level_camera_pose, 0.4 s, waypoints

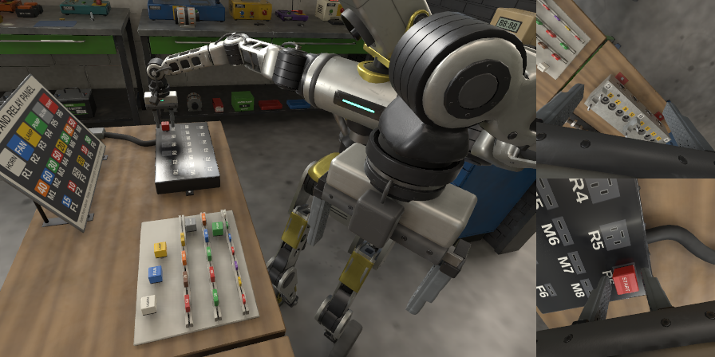R -350 582 1034, 1 100 0, -96 1 -26, 42. L 123 266 198, 0 100 0, 75 0 -66, 110. Base. Camera 634, 5 62 78, 100 -8 0
R413646509501600500404501474042 L531567300500600500575500434110 B500500500

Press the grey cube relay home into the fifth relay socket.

R417639497500600500402500478042
